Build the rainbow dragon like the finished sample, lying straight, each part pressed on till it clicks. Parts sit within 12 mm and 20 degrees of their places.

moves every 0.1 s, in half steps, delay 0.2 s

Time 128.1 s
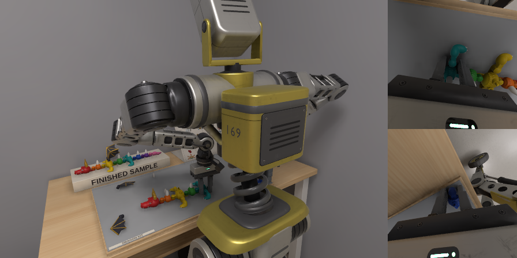C516 R574625470500600500523500403016e631526467 L505625447500600500409500458041e440552425

R500498500
R497484500500496500500 L500490500
R492470499500488500500 L500478500
R473466494500462500500 L499458499
R454470490500436500500 L496442501
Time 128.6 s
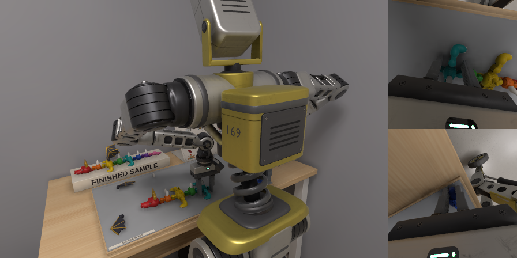C516 R574624470500600500525500403016e631525467 L506624448500600500409500458043e440551425

R445478490500422500500 L479444516500498500500
R445486490500420500500e460520546 L457456530499498499496
R445490490500420500500 L431476545499496499500
R445490490500420500500 L413494556500496500500
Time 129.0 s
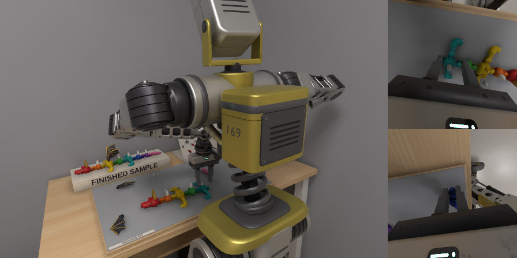C516 R565617468500600500563500422016e628527471 L504613449500600500410500457043e436545425

R444492488500420500500 L407504561500496500500
R445492490500418500500 L407506561500494500500
R445490490500418500500e435512544 L407508561
R445490490500420500500e432504544 L407510561500496500500
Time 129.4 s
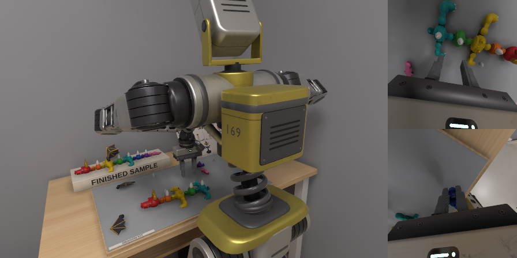C516 R553615466500600500596500473016e617532481 L486610460500600500411500454039e427540420

R445492490500420500500e431502540 L407512561500494500500
R445492490500420500500e430500535 L408512560
R444490488499420501500 L410512558501496501500
R444490488499420501500 L416512556501496501500
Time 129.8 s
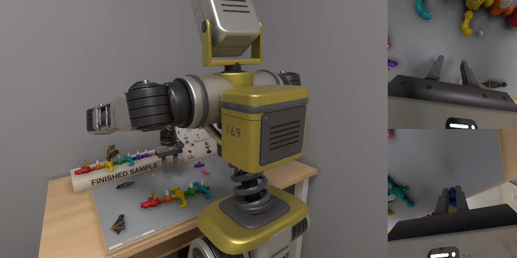C516 R541613463500600500594500535016e603534491 L465613474501600500413500451039e424539418

R444490488501420501500 L435508544500496500500
R445490490501420501500 L454506530
R445492490500418500500 L476502516
R445494490500418500500
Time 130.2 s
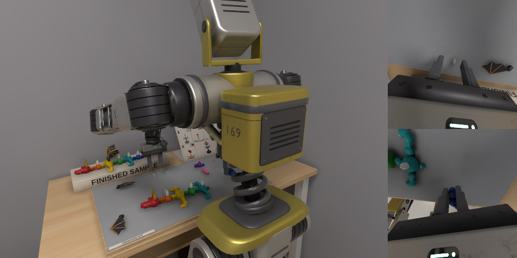C516 R528611461500600500556500583016e586533497 L447615486501600499414500448039e426540420

R444494488500420500500 L500500500
R447500488500422500500e430484503
R455518492500432500500e439496498
R465536494500448503500e455510494
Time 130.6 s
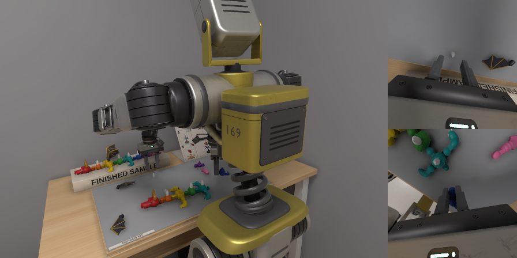C516 R516609458500600500497500600016e570530499 L444615488501600500415500448039e427540420

R482544495499472501500e473522494 L500500500
R496540498500490500500
R500532500
R500522500
